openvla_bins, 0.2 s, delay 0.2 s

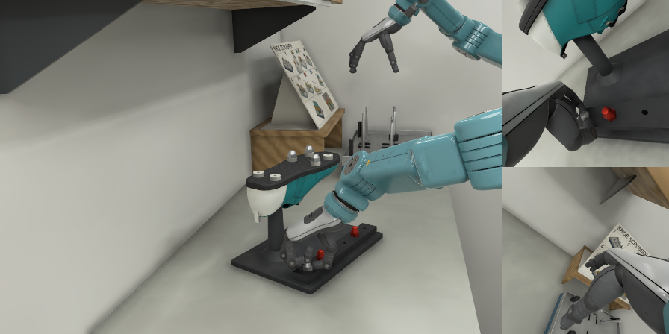R 340 -272 1297, 5 96 28, -88 -9 47, 96, tips 15 -12 123, 21 106 124, 4 106 125. L 107 199 890, 5 96 28, 99 -2 -12, 5, tips 18 -32 106, 18 -61 107, 7 -43 69. Base. Camera 470, -5 -96 -28

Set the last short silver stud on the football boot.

128 128 128 128 128 128 255 128 128 128 128 128 128 128 128 128 128 126 127 128 128 128 9 128 128 128 128 128 128 128 128 128 128 128 128
